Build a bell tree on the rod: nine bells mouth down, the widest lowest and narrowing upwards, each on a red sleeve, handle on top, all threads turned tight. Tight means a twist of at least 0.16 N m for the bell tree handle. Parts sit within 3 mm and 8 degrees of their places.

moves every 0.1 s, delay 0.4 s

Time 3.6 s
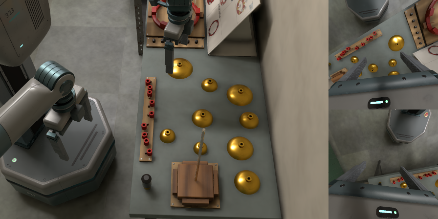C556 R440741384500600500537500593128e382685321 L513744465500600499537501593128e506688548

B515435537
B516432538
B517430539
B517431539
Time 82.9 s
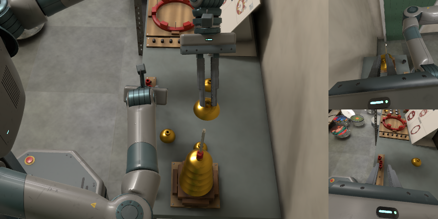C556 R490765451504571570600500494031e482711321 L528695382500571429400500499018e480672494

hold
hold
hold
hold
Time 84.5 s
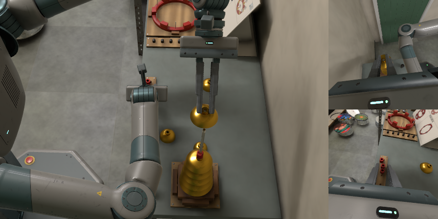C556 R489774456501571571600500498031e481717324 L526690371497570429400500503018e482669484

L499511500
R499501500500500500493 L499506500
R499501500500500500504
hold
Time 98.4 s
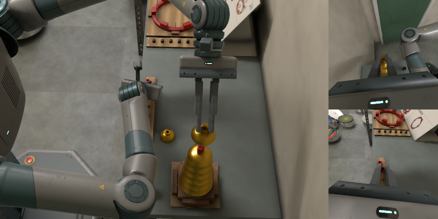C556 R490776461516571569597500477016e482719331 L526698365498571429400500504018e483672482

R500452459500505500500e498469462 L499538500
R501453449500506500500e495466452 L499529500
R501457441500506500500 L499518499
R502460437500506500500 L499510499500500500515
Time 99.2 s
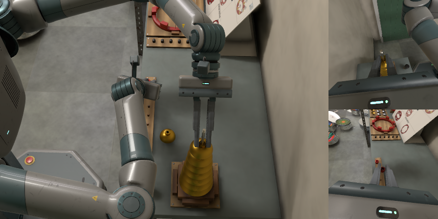C556 R491754444521570568595500470016e481703312 L526717365498571429400500504018e485683485

R505473436499505500500e467479441 L499497510e498497507
R505473436500505500500e464481443 L498498518e497499512
R506473437500505500500e461483444 L495504532e493505527
R507474437500506500500e459485447 L491511544e489512539
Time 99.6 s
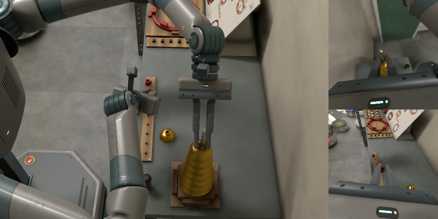C556 R492744424526570566593500464016e473695292 L526718365498571429400500504021e485683486

R508475437499506500500e457487450 L486522551e487519546
R509475437499506500500e456489454 L482530552
R510474437499505500500e455490457 L479537548
R512472437500505500500 L478541544
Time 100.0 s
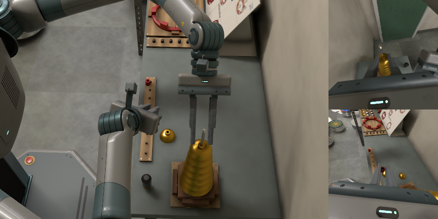C556 R494735404529570565591500459016e462689274 L525718371498571429400500503033e483683493

R515471437500506500500 L478543539
R517469438500506500500 L478545537
R522466440500507500500 L478547534
R526463445500507500500 L478549533
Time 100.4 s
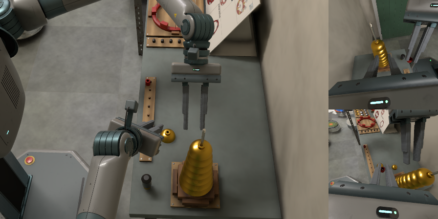C556 R498728384533571563588500453016e448686260 L520727387498570429400501503033e477690509

R530461457500507500500e487487494 L477552531
R534460472499506500500 L478554530
R536461492499506500500 L479557527e481527522
R537463508499506500500 L482556524
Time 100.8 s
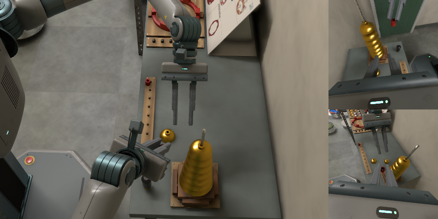C556 R503718365537570561585500448016e436685251 L514741398498570429400501503033e470698520

R532470516 L486548517
R523478518 L491536511
R513486513 L495522505
hold
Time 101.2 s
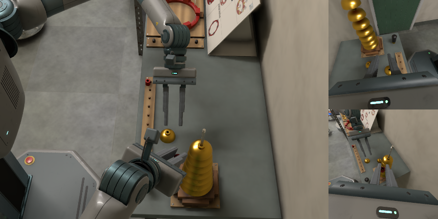C556 R514706356540571558582500442016e438679253 L507758407498571429400500503033e464707528

hold
hold
hold
hold
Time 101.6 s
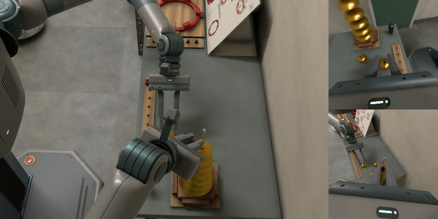C556 R522700361542571556580500440016e444675259 L505770410498570429400500504033e462711530

hold
hold
R499500501
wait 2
R500485503 L499507500
R502472506 L499514500
R508470513 L499519500
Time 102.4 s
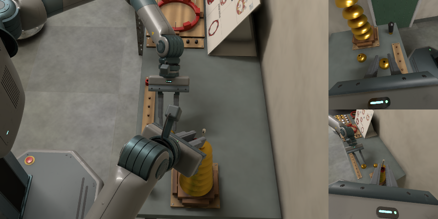C556 R522699362543571556580500440016e444675259 L505770410498571429400500504033e462712530

R513479520 L499517501
R514492522 L499512501
R512500518 L499506501500500500479
R506506511 L499502500
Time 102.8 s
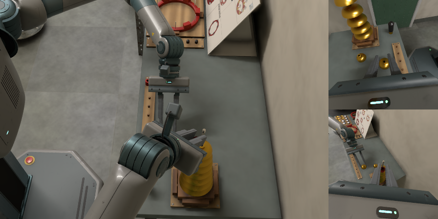C556 R522695363542571556580500440016e445673261 L505773410498571429400500504033e462713529

R502509505
hold
R499504500 L499500499501500500492
hold
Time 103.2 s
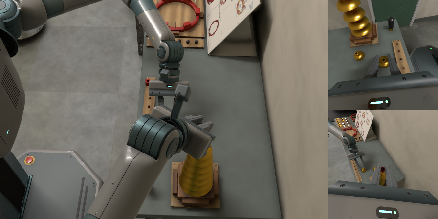C556 R527692369542571556580500440016e450671266 L505777410497570429400500504018e461715529

R499500500
hold
hold
R499504500 L499494500
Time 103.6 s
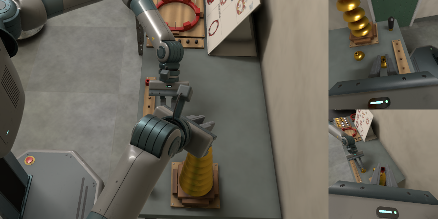C556 R527695370543571556580500440016e451672266 L505777410498571429400500504018e462715529

R499509500 L499487500
R499516500 L501472498
R498522500e500510497 L503459497
R498530500e499513495 L505447494e508474496
R498537500 L508440491e510470493
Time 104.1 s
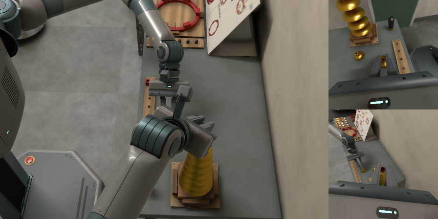C556 R527695370543571556580500440016e451673266 L505776410498571430400500504018e462714529

R499536500 L510437488e513469488
R499529500 L512436486e514470485
R499518500 L514437483e516471481
R499510500500500500514 L515438481e516470478
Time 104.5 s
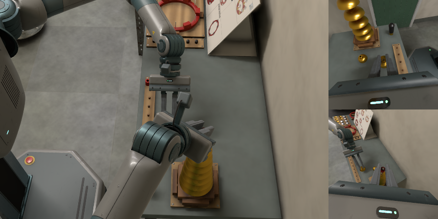C556 R527703370543571556580500440016e450676264 L506764409498571430400500504018e463707528

L516440480e517472476
L517442478499500500500e516472475
R498498499 L517445478
R496497498 L516449478
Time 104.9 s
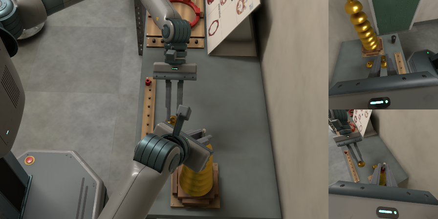C556 R527712369543571556580500440017e450679263 L510745405497571430400500504018e468698524

R492495493 L515452478
R486495489 L513456479
R478496487500499500500 L512461481
R471499490 L510464482
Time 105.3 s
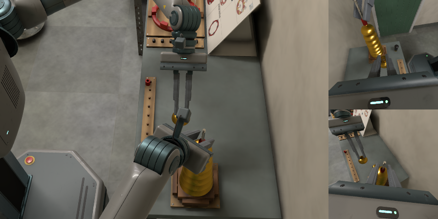C556 R527713369542571556580500440030e450680263 L516728398497571430400500504018e473689516

R464505504500497500500 L509468484
R462511519500497500500 L508471485
R462518538500496500500e509502506 L507474486
R465524551500496500500e521501517 L507477487
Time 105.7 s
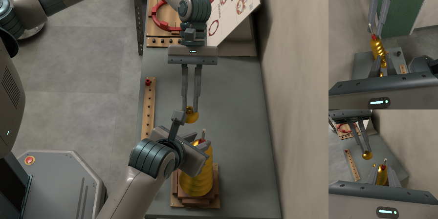C556 R523711366542571556580500440030e446680259 L520715392497571430400500504018e476682508

R468527559e531500528 L505478488
R472529563500497500500e537504534 L505479490
R475529564500497500500e541507541 L503480490
R478529564501496500500e541510544 L503482490
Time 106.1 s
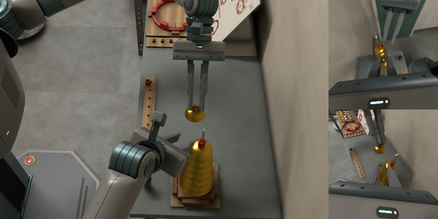C556 R512715372541571558582500442030e446681259 L523706387497571429400500504018e478678502

R480529565501496500500 L502483490
R482529564 L502484490
R483530564500497500500 L502485491
R484529564500497500500e537520557 L501486492
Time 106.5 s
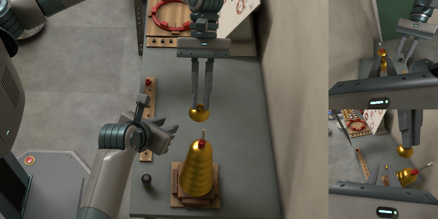C556 R504724390539571559584499445030e458682271 L525700383497571429400500504018e479674498

R485530564500497500500e534521559 L500488493
R485530565500497500500 L500489494e502493490
R486531565500497500500 L499490495
R487532565500497499500 L499491495
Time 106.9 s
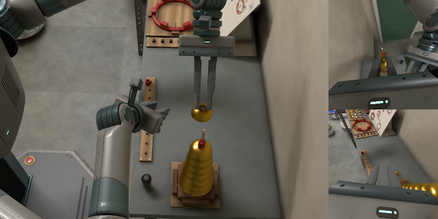C556 R498734410537571560585500448030e470687287 L526695380497571429400500504018e480672494

R487534565501497499500 L499493496
R488535565501497499500e515535564 L499494496
R488536564501497500500e511533563 L499494497
R488537564501496500500e507532562 L499495497
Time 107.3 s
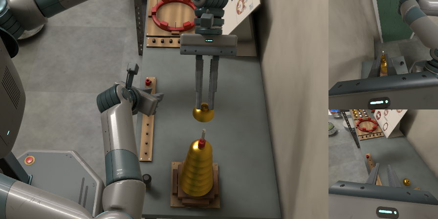C556 R494743430534571561587500451030e479694307 L526692378497571429400500504018e480669492

R489539561500496500500e504532558 L499496498
R491540555500496500500e500533552 L499496498
R493536541e498529539 L499497497
R495528527 L498496497
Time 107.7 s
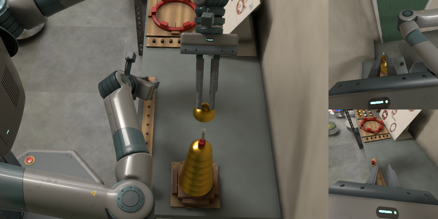C556 R491755450533571563589500454030e484704327 L527691377497571429400500504018e480668490

R497518513
R498508505
hold
L499499499
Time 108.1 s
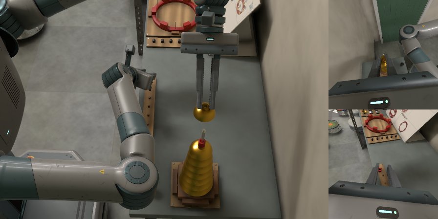C556 R488767467530571564590500457030e483713342 L527690377497571429400500504018e481668490

hold
hold
hold
hold
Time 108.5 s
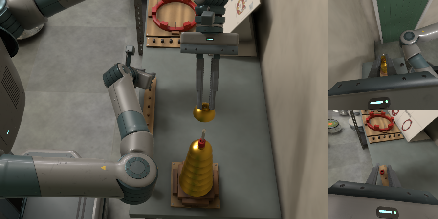C556 R488770469530571564590500457030e483715343 L527689377497571429400500504018e481668489

R500498498 L498499498
hold
hold
R499499499
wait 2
R498507499 L498499487
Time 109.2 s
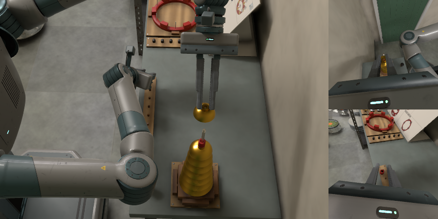C556 R488770469530571564590500457030e483715343 L526690376497571429400500504018e481668489

R498515499 L497499476
R498519499 L497500468
R498517498 L497502469
R498511499 L497510478
R499506499500500499482 L498518487
L498521494
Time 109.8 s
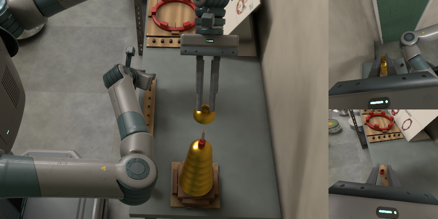C556 R488773469530571564590500457030e482718343 L526690373497571429400500504018e482667485

L499518498
L499511499
hold
L498501499
